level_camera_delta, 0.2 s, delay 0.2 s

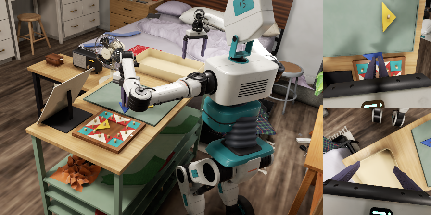R 262 725 1833, 0 100 0, -89 0 -46, 128. L -115 829 1354, 0 100 1, 92 0 -39, 10. Base. Camera 1687, 4 52 85, 100 -8 0

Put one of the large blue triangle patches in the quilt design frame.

R500500500500500500500 L449506390499449501490 B500500500
